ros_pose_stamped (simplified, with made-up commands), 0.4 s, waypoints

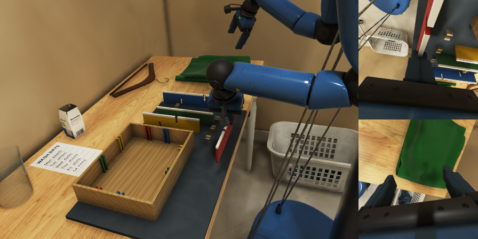R 456 -375 231, 44 -18 -88, 59 -68 44, 94. L 302 106 126, 6 -45 -89, 99 14 0, 5. Base. Camera 31 833 616, 45 -72 -53, -87 -49 -9
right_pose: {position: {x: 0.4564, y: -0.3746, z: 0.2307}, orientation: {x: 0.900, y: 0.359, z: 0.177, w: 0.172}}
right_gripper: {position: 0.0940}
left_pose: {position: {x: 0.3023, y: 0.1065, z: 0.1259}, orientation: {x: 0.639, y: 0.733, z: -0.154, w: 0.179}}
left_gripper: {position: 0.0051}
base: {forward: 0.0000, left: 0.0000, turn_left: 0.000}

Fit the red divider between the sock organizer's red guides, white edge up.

right_pose: {position: {x: 0.4563, y: -0.3746, z: 0.2307}, orientation: {x: 0.900, y: 0.359, z: 0.177, w: 0.172}}
left_pose: {position: {x: 0.3232, y: 0.1218, z: 0.1605}, orientation: {x: 0.551, y: 0.801, z: -0.132, w: 0.195}}
left_gripper: {position: 0.0000}
base: {forward: 0.0001, left: 0.0001, turn_left: 0.000}
